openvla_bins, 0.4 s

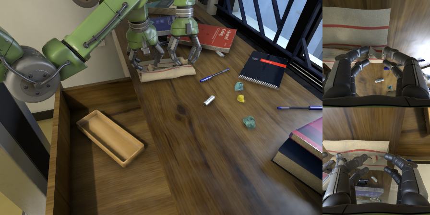R -50 -161 730, 7 49 87, -97 25 -6, 37, tips 18 -27 147, 18 27 147, -18 27 147, -18 -27 147. L 86 -179 787, 5 85 52, 97 -15 16, 34, tips 19 25 146, 18 -25 146, -18 -25 146, -18 25 146. Base. Camera 1256, 0 -72 -69

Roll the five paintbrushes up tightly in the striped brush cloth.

124 141 141 128 128 128 76 128 128 128 128 128 128 128 128 128 128 128 128 118 99 135 121 128 127 69 128 128 128 128 128 128 128 128 128 128 128 128 128 128 128
